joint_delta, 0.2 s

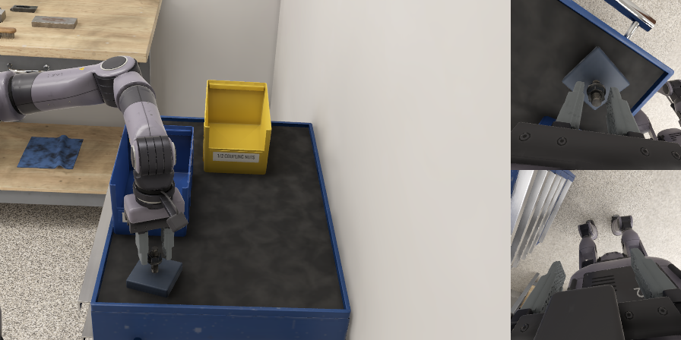R joints 129 0 -78 85 -51 102 -86, 275 50 245, 0 0 -100, 0 -100 0, 94. L joints 110 42 -107 74 -75 90 6, 531 305 65, 0 0 -100, -42 -91 0, 33. Torso joints 370. Camera 1236 -267 858, -54 63 -55, 73 68 7

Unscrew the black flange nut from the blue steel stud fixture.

L484505528503483510209500
